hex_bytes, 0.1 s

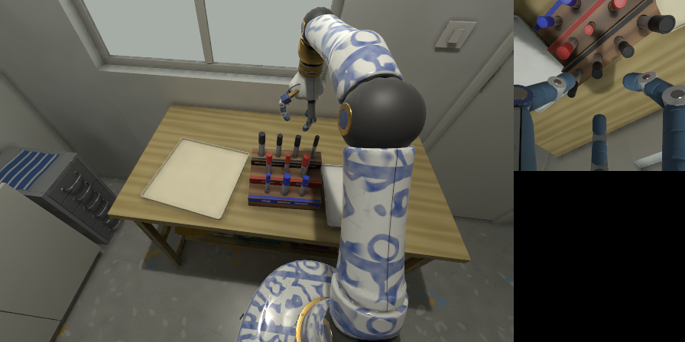R 132 460 558, -1 100 0, -29 -1 96, 60, tips 0 -38 147, 32 19 147, -33 19 147. Base. Camera 751, 0 79 61, 100 0 0

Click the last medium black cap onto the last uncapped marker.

8397297A880080080092A800800800800800800800800800800800800
